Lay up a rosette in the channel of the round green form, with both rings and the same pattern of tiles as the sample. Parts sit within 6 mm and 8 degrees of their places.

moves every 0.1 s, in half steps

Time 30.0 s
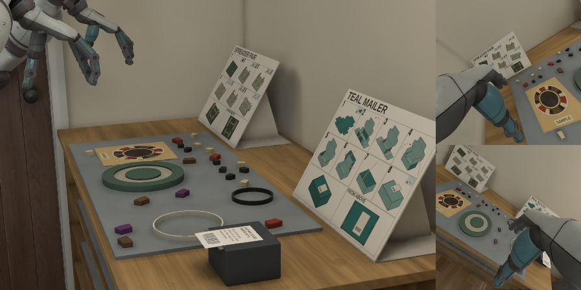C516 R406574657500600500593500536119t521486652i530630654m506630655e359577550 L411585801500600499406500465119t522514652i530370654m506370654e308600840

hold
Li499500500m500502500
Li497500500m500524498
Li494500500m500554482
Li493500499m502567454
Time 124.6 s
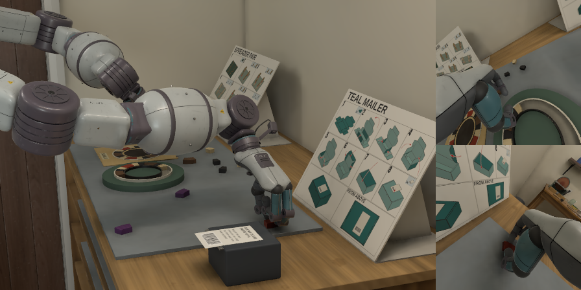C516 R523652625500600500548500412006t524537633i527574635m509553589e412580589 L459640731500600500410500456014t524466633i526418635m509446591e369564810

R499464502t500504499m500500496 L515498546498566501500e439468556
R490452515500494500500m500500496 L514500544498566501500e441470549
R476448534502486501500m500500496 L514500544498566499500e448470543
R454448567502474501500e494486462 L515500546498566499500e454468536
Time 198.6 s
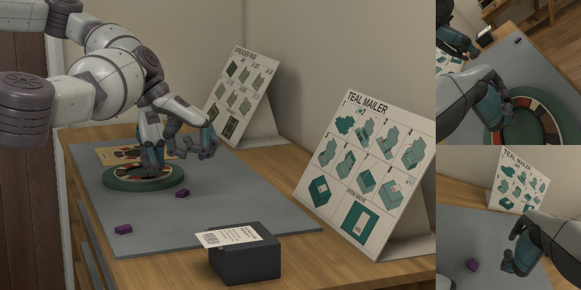C516 R479626663500600500595500469013t524534633i526582636m509554593e407571565 L451643699495599511462488592007t524463633i527426636m509445581e379551803

L500500500
hold
hold
L500500500502494499500
L498500501502484499500
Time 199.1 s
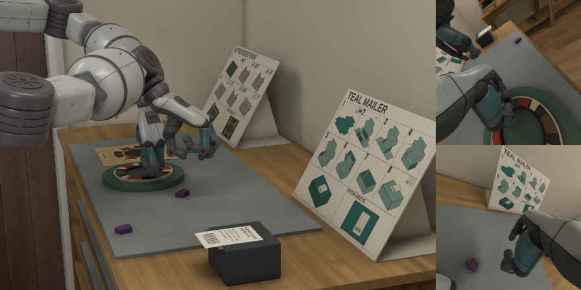C516 R478626663500600500595500469013t524534633i526582636m509554593e406571565 L451643699495599511461488591007t524463633i527426636m509445581e379551803

L498502501502484499500
L501506502502490499500t502496499i500504498
L500510500
L500514500
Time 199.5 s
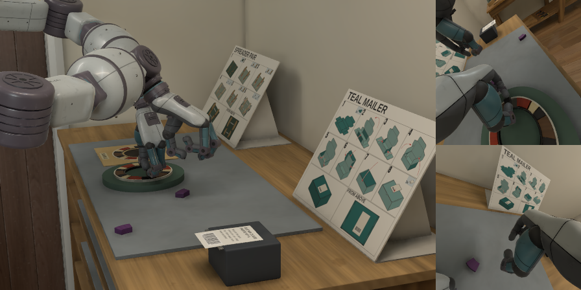C516 R478626663500600500595500469013t524534633i526582636m509554593e406571565 L450644699494599512454487588007t525463634i527426636m509445581e379551803

L500512500
L504508499500498500500
L504504499498494499500
L504506501491490496500
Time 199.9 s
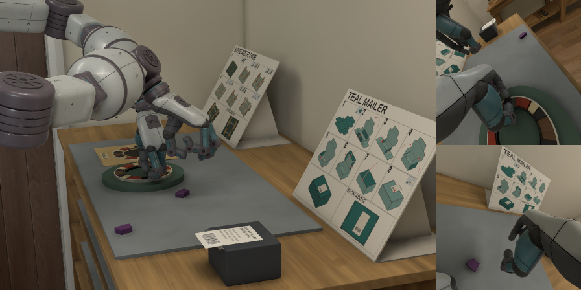C516 R478626663500600500595500469013t524534633i526582636m509554593e407571565 L451646699494599511453487587007t525463634i527426636m509445581e379552803

L504506505486488494500
L504506507483488492500e473512524
L504504505487492491500
L501502504493496496500
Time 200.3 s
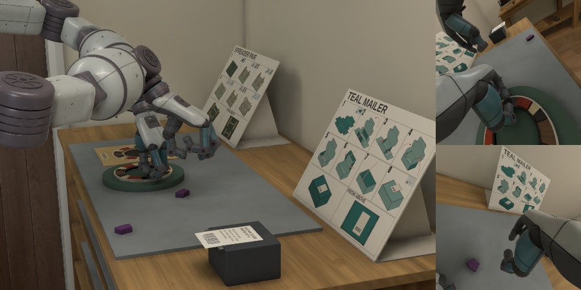C516 R478626663500600500595500469013t524534633i526582636m509554593e406570565 L452647700499600501446498584007t525463634i527427636m509445581e375554807

hold
L502500499
hold
hold
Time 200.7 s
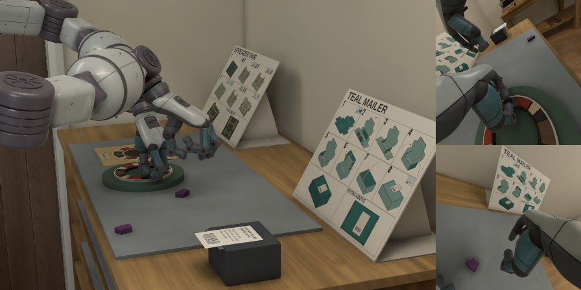C516 R478626663500600500595500469013t524534633i526582636m509554593e406570565 L452647700499600500446499584007t525463634i527427636m509445581e374555808

hold
L500500500498498501500
L502500501495496505500
L505500503494494510500
L505500503492494510500
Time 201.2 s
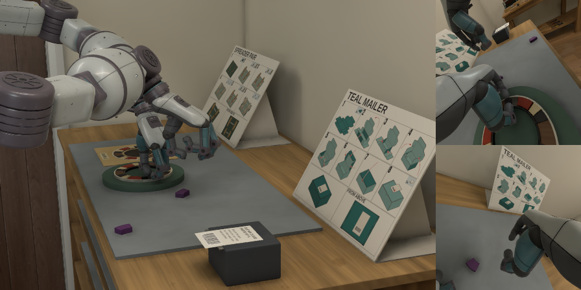C516 R478626663500600500595500469013t524534633i526582636m509554593e406571565 L452647700495600497443499582007t525463634i527427636m509445581e374556808

L504500501492494510500
L503502503494496508500
L502500501497496505500t499496498
hold
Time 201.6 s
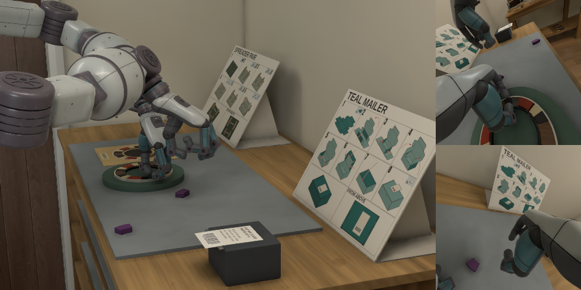C516 R478626663500600500595500469013t524534633i526582636m509554593e406570565 L453647700490599494441499581007t525463634i527427636m509445581e374557808

hold
hold
L500502500t500497499i500502499
Lt500499500i500501500
L500502500t500501500i500499500
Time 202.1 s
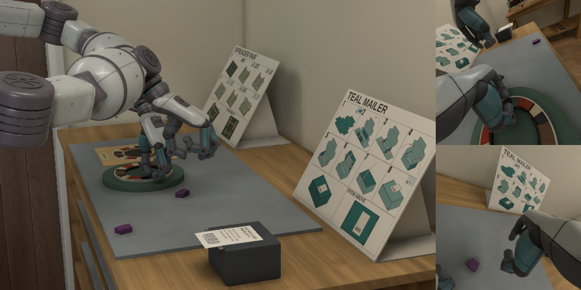C516 R478626663500600500595500469013t524534633i526582636m509554593e406570565 L453647700490599494441499580007t525463634i527426636m509445581e374557807

L500500500
L500488500t500502500i500498500
L501472504t500503500i500498500
L509456518t500505500i499493500m500501504
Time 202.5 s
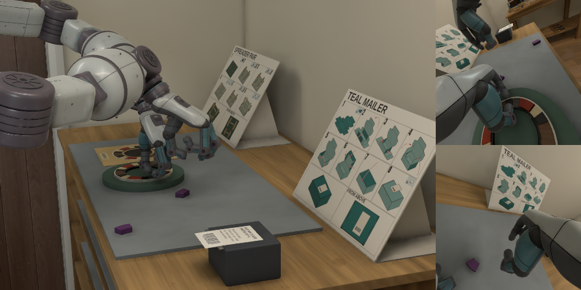C516 R479626663500600500595500469013t524534633i526582636m509554593e406571565 L453645700490599494441499580010t525465634i527425636m509445581e374556808

L519454538500498500500t500503500i499493500m500500507e486474518
L538470577501494498500t500501500m500500508e478480525
L553488608503492497500t500498500m500500507e470492527
L560502627503490497500i500499499m500500505e468502527
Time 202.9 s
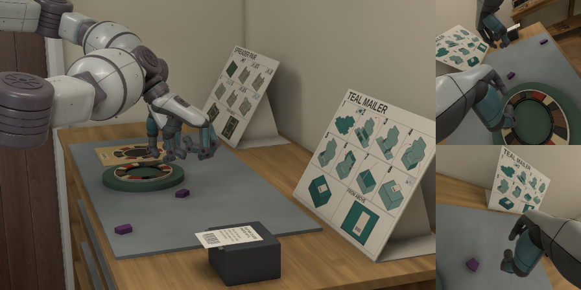C516 R478626663500600500595500469013t524534633i526582636m509554593e406571565 L459639714492600495438499578015t525467634i526418636m509445589e370553812

L562500628503490495500e471502523
L560502629503490495500m500500502e478504517
L562500626505492495500e483506513
L562498626505492495500e489506507
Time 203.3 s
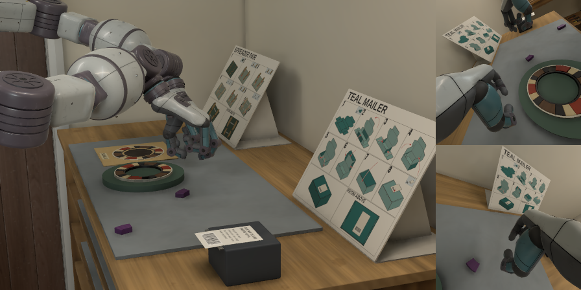C516 R479625663500600500595500469013t524534633i526582636m509554593e406570565 L472638739495600495433500574014t525466634i526417635m509446593e365553816

L560506627505490496500e495510504
L564506628505490495500e501510498
L561518622505490496500e509516489
L552526606505492496500e513522486
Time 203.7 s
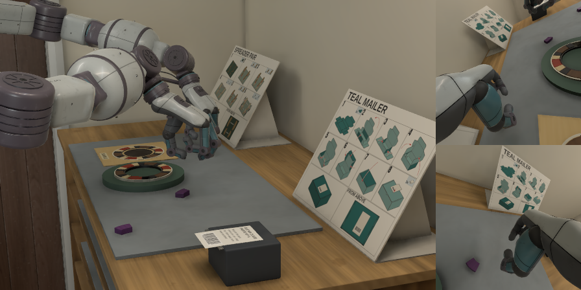C516 R478626663500600500595500469013t524534633i526582636m509554593e407571565 L485640765498600498429500570014t525466634i526417635m509446593e365556816

L542524586505494496500e512518484
L528522557503496497500
L517516533
L508508514
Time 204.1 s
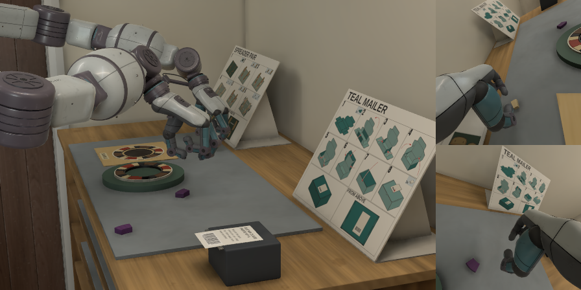C516 R479626663500600500595500469013t524534633i526582636m509554593e406570565 L491644778499600499426500568014t525466634i526417635m509446593e367560813

hold
hold
hold
hold
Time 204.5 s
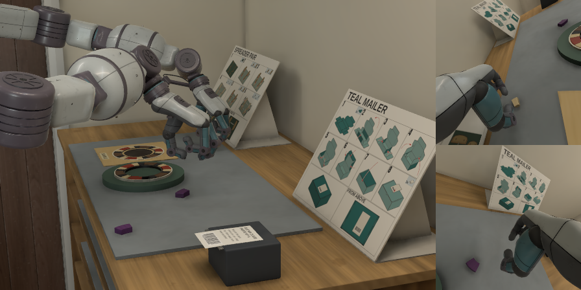C516 R478626663500600500595500469013t524534633i526582636m509554593e406570565 L492645778499600499426500568014t525466634i526417635m509446593e368560812

L496512493502500499500
L492522486501502498500
L489528484
L493522489
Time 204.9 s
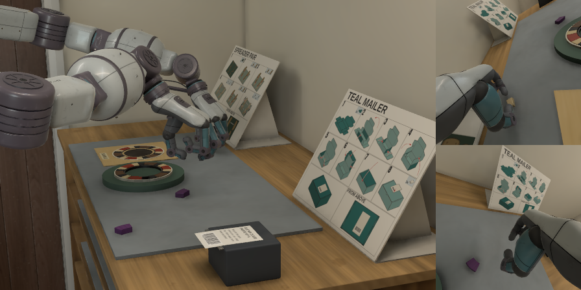C516 R478626663500600500595500469013t524534633i526582636m509554593e406571565 L490649776500600500427500568014t525466634i526417635m509446593e367562813

L497514497
L499512498
hold
hold
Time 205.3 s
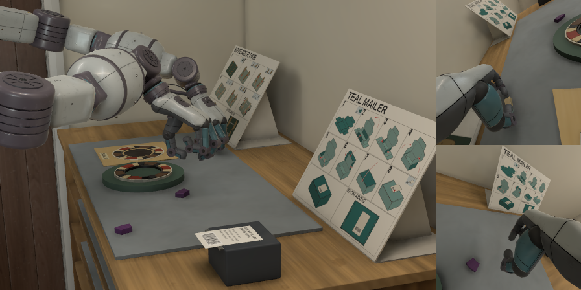C516 R478626663500600500595500469013t524534633i526582636m509554593e406571565 L490651776500600500427500568014t525466634i526417635m509446593e367563812

hold
L500500500t500499499i500501500
Lt499495499i500505500
L499502498501500502500
Li501505500
Li500505500
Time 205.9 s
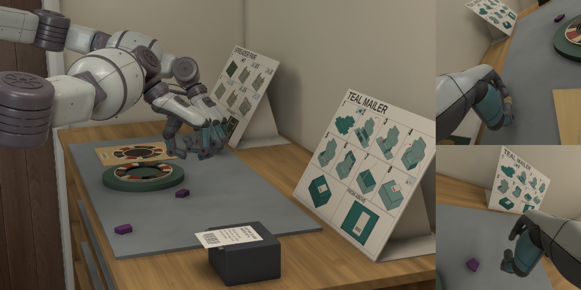C516 R478626663500600500595500469013t524534633i526582636m509554593e406571565 L490651776500600500427500568007t524462633i526422635m509446593e367563812

Li500504500
Lt501504500i500500501
Lt501501499i500501499m500500499
Lt501497499i501504498m500501496
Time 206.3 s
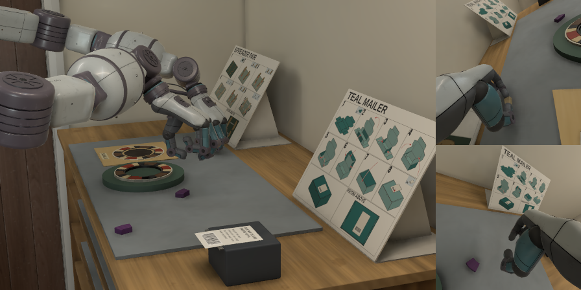C516 R478626663500600500595500469013t524534633i526582636m509554593e406571565 L490651776500600500427500568008t524463633i526424636m509446593e367563812

L500498500
L500482500t500500501i500500501m499500501
L499466498t500498500i500501500m500499502
L493450483500502500500t500497499i500502499m500499498e494466514
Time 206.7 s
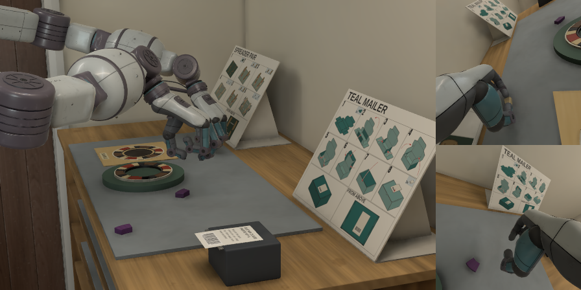C516 R479626663500600500595500469013t524534633i526582636m509554593e407571565 L490648776500600500427500568006t524462633i527425635m508446591e367561813

L482448464501504502500t500496499i500504499m500500496
L466452429502506501500
L453462397503508503500m500500496
L443478377504510505500i501504498m500500496e501470504
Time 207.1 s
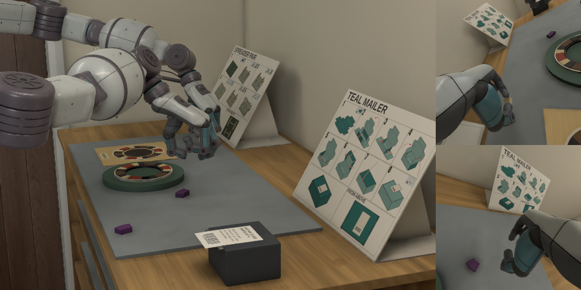C516 R478626663500600500595500469013t524534633i526582636m509554593e407571565 L484639763499600502430498571006t524462634i527426636m509446587e365554816

L443490377504510505500m500500496e510474497
L443498377504510505500m500500496e516480491
L444504379504510505500e521488486
L444500379503512503500e526488480
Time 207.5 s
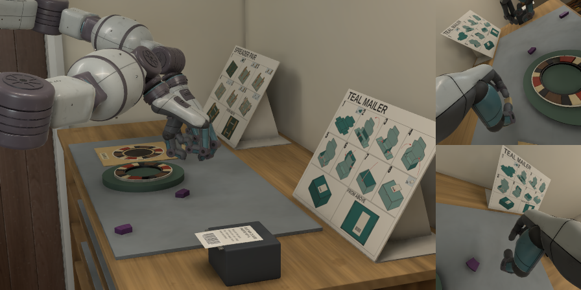C516 R478626663500600500595500469013t524534633i526582636m509554593e407571565 L472638738496600505435493575006t524462634i527426636m509446582e367550815

L444500379503512503500e530488475
L441508377504510505500e535494470
L444516381504510505500e540502464
L452522395503508503500e538506465
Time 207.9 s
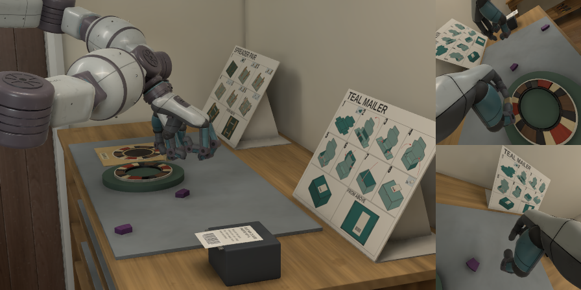C516 R478626663500600500595500469013t524534633i526582636m509554593e406571565 L460639714494599509441489580006t524462634i527426636m509446581e374548809

L463526417503508503500e533510468
L474522445e522510475
L483516467
L492506486
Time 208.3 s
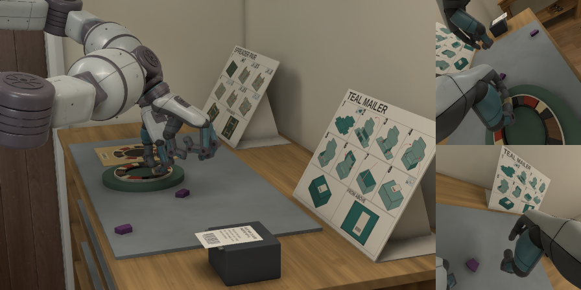C516 R479626663500600500595500469013t524534633i526582636m509554593e406570565 L455643702493599511444487582006t524462634i527426636m509446581e379550804

hold
hold
hold
hold
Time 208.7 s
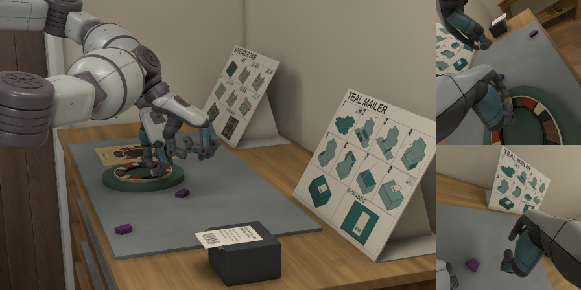C516 R478626663500600500595500469013t524534633i526582636m509554593e406570565 L454644701493599510444488582006t524462634i527426636m509446581e379550804

L493500498499514498500
L484498494501528496500
L479498493501534496500
L479500493501530496500
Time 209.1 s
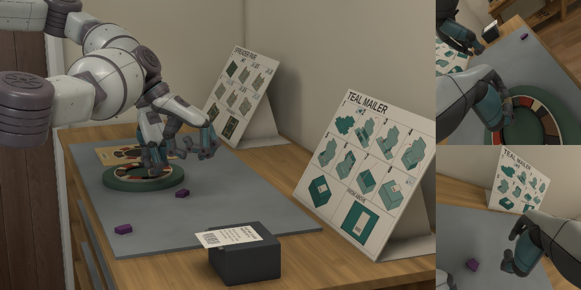C516 R478626663500600500595500469013t524534633i526582636m509554593e406570565 L452643700497599512456488589006t524462634i527426636m509446581e379551804

L484500494501526498500
L486500494501522498500
L490498494499516498500e502496499
L493500498500510500500
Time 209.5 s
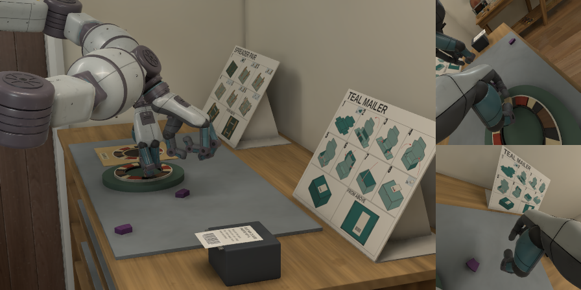C516 R478626663500600500595500469013t524534633i526582636m509554593e406570565 L449643699501599512470489595006t524462634i527426636m509446581e378551804

L498500499
hold
hold
hold
L498502501499500502500
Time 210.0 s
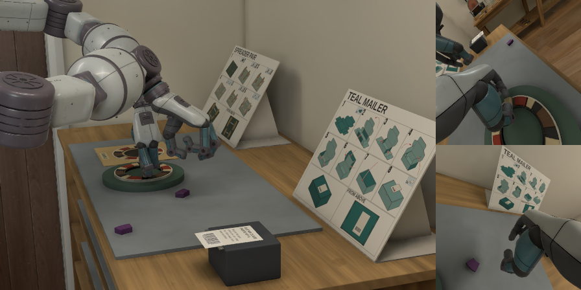C516 R478626663500600500595500469013t524534633i526582636m509554593e406571565 L449643699501599512472488595006t524462634i527426636m509446581e379551804

L498504499499500504500
L498508499499500504500
L500512500499500502500
L500512500
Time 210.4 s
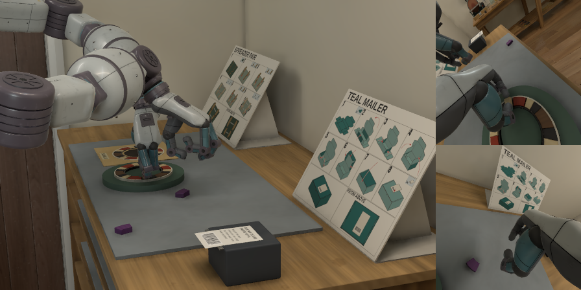C516 R478626663500600500595500469013t524534633i526582636m509554593e406570565 L448645699499599512472488595006t524462634i527426636m509446581e379552803

L499508498
L499504496498502499500
L498504499491504498500
L499506502485504498500
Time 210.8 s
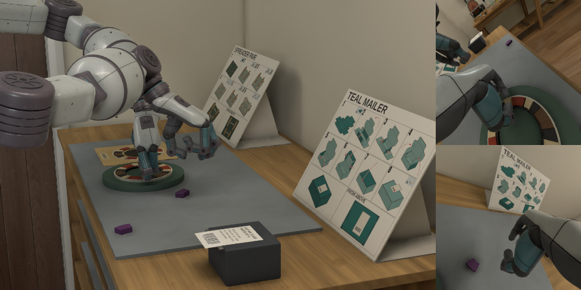C516 R478626663500600500595500469013t524534633i526582636m509554593e406570565 L448646698499600509474491596006t524463634i527426635m509446581e378554804

L499506504482502497500
L497508505485502498500
hold
hold
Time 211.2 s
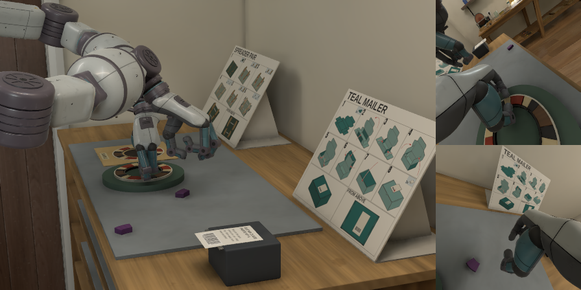C516 R478626663500600500595500469013t524534633i526582636m509554593e406571565 L448647699501600500475501597006t524463634i527426635m509446581e374559807

hold
Lt501495498i500503499m500499499
Lt501496498i500502499
Lt500498500i500501500m501500500
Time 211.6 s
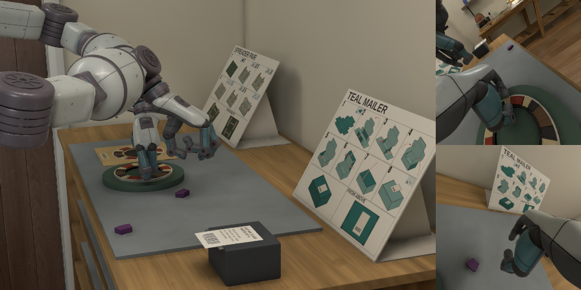C516 R478626663500600500595500469013t524534633i526582636m509554593e406571565 L448647699501600500475501597007t524463634i527426635m509445581e374558807

L500502500t500501500i501500500m500501501
Li500499500
Lt500502500
L500498500t500502500i500498500
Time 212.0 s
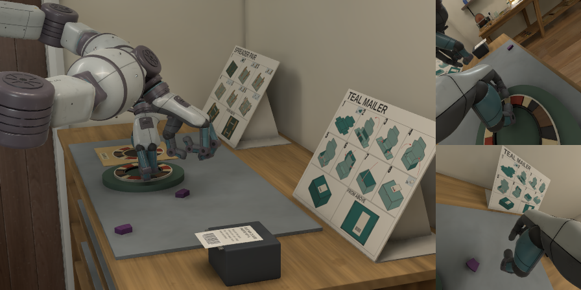C516 R478626663500600500595500469013t524534633i526582636m509554593e406571565 L448647699501600500475501597007t524463634i527426635m509446581e374559807

L500492500t500504500i500496500
L505480503499492498500t500503500i500496500
L508472506499484498500t500500499i499496500m500500505
L514476513500468500500t500497500i499498500m500500508e494468514
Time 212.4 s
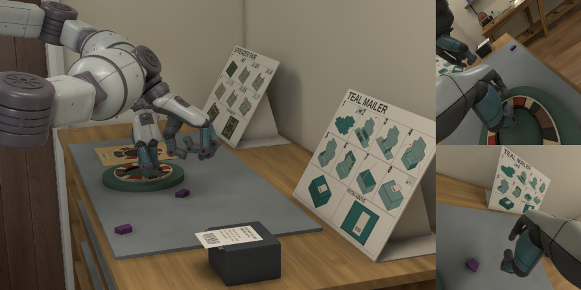C516 R479626663500600500595500469013t524534633i526582636m509554593e407571565 L449644699502600499470501595012t524466634i527421635m509446582e373557808

L518490520501454502500m500500508e491470513
L523500523500444500500t500498500m500500506e489478513
L525500524500442500500m500500504
L523502523500444500500
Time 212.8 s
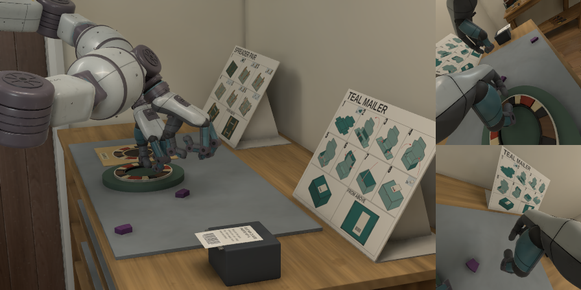C516 R478626663500600500595500469013t524534633i526582636m509554593e406570565 L453643703500600500439500579010t524463633i526420635m509446591e372552810

L523500523500444500500
L525498522501442498500
L525500522501442498500
L522500521501450498500e497524497
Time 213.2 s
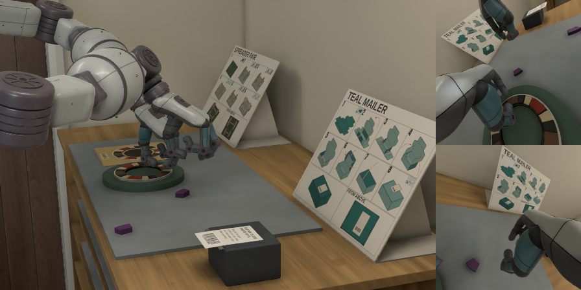C516 R478626663500600500595500469013t524534633i526582636m509554593e406570565 L457643708500600500413500550009t524463633i526420635m509446592e370557811

L517500516499460498500e501516496
L511504511500472500500
L506510507502482499500
L504506505502492499500
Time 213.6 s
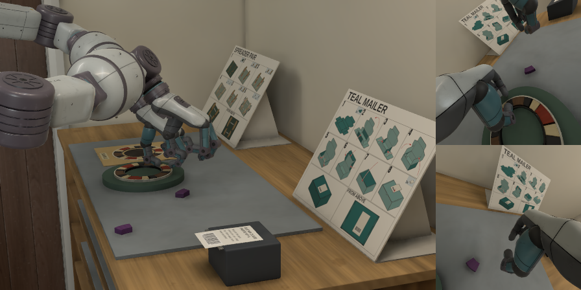C516 R478626663500600500595500469013t524534633i526582636m509554593e406571565 L460643710500600500405500530009t524463633i526420635m509446592e370560811

hold
hold
hold
hold
L500504500t500498500i500503500
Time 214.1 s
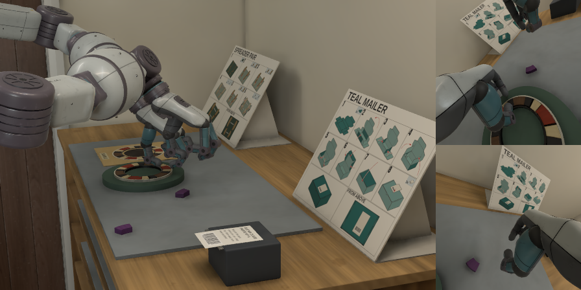C516 R478626663500600500595500469013t524534633i526582636m509554593e406570565 L460644711501600500404501529009t524463633i526420635m509446592e370560810

L501506502500498500500t500496500i500505500
L499510504501498502500
L499510504501498502500t500501500i500501500
L501510502t500499499i500502499m500500499
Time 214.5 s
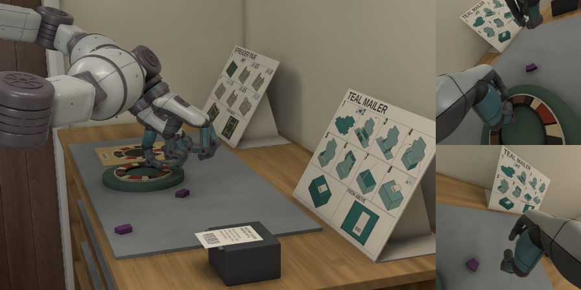C516 R478626663500600500595500469013t524534633i526582636m509554593e406570565 L460645711500600500404500528005t524461633i526424635m509446592e370561810

L500510500t500501500i500501500m500500501
L500508500t500497500i500501500
L500508500t500499500i500502500m500499500
L500506500t500499500i500499500m500499500
